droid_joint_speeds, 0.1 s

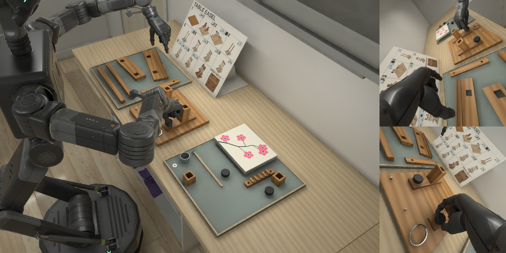R joints 93 40 -108 113 60 -44 40, 441 -66 926, 0 -2 -100, 69 73 -1, 4, tips 0 34 124, 31 60 125, 6 45 70, -10 41 63, -21 40 56. L joints 68 62 -56 83 103 -74 -45, 505 343 1013, 0 0 -100, -50 87 0, 56, tips 15 2 124, 15 -95 125, 6 -44 74, -10 -40 66, -22 -39 60. Torso joints 328. Base. Camera 237 -1059 1887, 20 68 -70, 96 -28 0

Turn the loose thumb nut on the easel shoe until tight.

[0.00, 0.00, 0.00, 0.00, 0.00, 0.00, 0.00, 1.00, 0.011, -0.004, 0.001, -0.022, 0.009, 0.004, 0.000, 0.000, 0.000, 0.000, 0.000, 0.000, 0.000, 0.000, 0.000, 0.00, 0.00, 0.00, 0.00, 0.00, 0.00, 0.00, 0.42, 0.000, 0.000, 0.000, 0.000, 0.000, 0.000, 0.000, 0.000, 0.000, 0.000, 0.000, 0.000, 0.000, 0.000, 0.000, 0.000, 0.000, 0.000, 0.00]
